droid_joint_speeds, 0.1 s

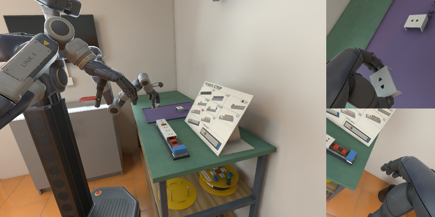R joints 85 81 -42 134 94 -100 35, 322 -261 313, 0 0 -100, 98 17 0, 96, tips 15 -12 123, 21 106 124, 4 106 125, -13 107 122, -28 104 102. L joints 57 23 -56 113 -17 -112 61, 411 359 97, 0 0 -100, -34 -94 0, 50, tips 15 -14 125, 24 -79 125, 7 -79 125, -10 -42 56, -22 -41 51. Torso joints 559. Base. Camera 484 -765 454, -2 95 -33, 100 0 -6

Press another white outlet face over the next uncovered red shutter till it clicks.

[0.01, -0.03, -0.03, 0.02, -0.03, 0.01, -0.01, 0.00, 0.000, 0.000, 0.000, 0.000, 0.000, 0.000, 0.000, 0.000, 0.000, 0.000, 0.000, 0.000, 0.000, 0.000, 0.000, -0.58, 0.11, -0.19, 0.02, 0.06, -0.17, 0.28, 0.64, 0.000, 0.000, 0.000, 0.000, 0.000, 0.000, 0.000, 0.000, 0.000, 0.000, 0.000, 0.000, 0.000, 0.000, 0.000, 0.009, 0.000, 0.000, 0.00]
